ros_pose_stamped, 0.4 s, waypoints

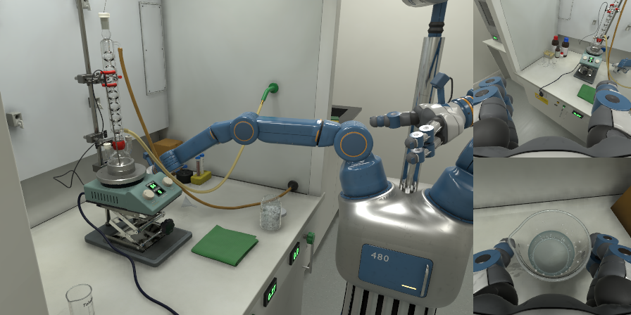R 128 -942 60, -18 -80 -58, -97 22 0, 93, tips 0 -59 116, 15 57 118, -15 57 118. L 415 -35 449, 50 -81 -29, -83 -55 10, 115, tips 0 72 116, 15 -71 117, -15 -71 117. Camera 1144 0 637, -84 -43 -34, -46 89 0
right_pose: {position: {x: 0.1276, y: -0.9421, z: 0.0602}, orientation: {x: 0.554, y: -0.695, z: 0.287, w: 0.359}}
right_gripper: {position: 0.0931}
right_thumb: {thumb_x: 0.0000, thumb_y: -0.0589, thumb_z: 0.1161}
right_index: {index_x: 0.0150, index_y: 0.0568, index_z: 0.1178}
right_middle: {middle_x: -0.0150, middle_y: 0.0568, middle_z: 0.1178}
left_pose: {position: {x: 0.4155, y: -0.0352, z: 0.4486}, orientation: {x: 0.722, y: -0.352, z: 0.504, w: 0.318}}
left_gripper: {position: 0.1146}
left_thumb: {thumb_x: 0.0000, thumb_y: 0.0720, thumb_z: 0.1156}
left_index: {index_x: 0.0152, index_y: -0.0707, index_z: 0.1173}
left_middle: {middle_x: -0.0152, middle_y: -0.0707, middle_z: 0.1173}

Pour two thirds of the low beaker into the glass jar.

right_pose: {position: {x: 0.1283, y: -0.9419, z: 0.0609}, orientation: {x: 0.554, y: -0.694, z: 0.287, w: 0.359}}
right_gripper: {position: 0.0844}
right_thumb: {thumb_x: 0.0000, thumb_y: -0.0536, thumb_z: 0.1161}
right_index: {index_x: 0.0150, index_y: 0.0528, index_z: 0.1178}
right_middle: {middle_x: -0.0150, middle_y: 0.0528, middle_z: 0.1178}
left_pose: {position: {x: 0.4156, y: -0.0350, z: 0.4485}, orientation: {x: 0.722, y: -0.352, z: 0.504, w: 0.318}}
